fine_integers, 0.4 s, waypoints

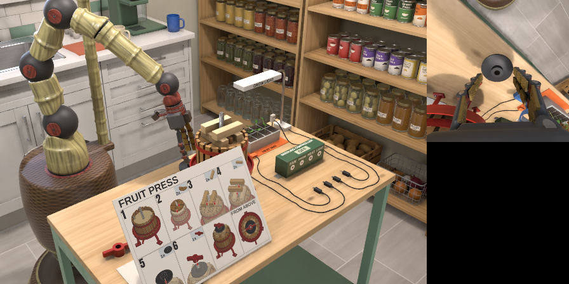R 394 319 64, 18 15 -97, -64 77 0, 78. Base. Camera 1558 -581 948, -65 57 -50, 66 75 -1
39361,31876,6369,-9953,27426,1184,7823,0,0,0

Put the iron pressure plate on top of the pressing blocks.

40141,32321,2886,-9797,27439,1110,3821,0,37,10
